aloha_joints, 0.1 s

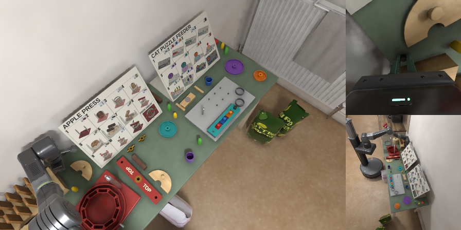R joints -22 82 25 12 70 104, 772 270 19, -2 20 -98, -100 -8 0, 16. Torso joints 434. Base. Camera 302 -144 1068, 43 -16 -89, -40 -92 -3
[-0.390, 1.430, 0.434, 0.208, 1.221, 1.816, 0.15, 0.434, 0.000, 0.000, 0.000]

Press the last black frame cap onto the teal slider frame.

[-0.390, 1.379, 0.469, 0.206, 1.235, 1.819, 0.00, 0.434, 0.000, 0.000, 0.000]
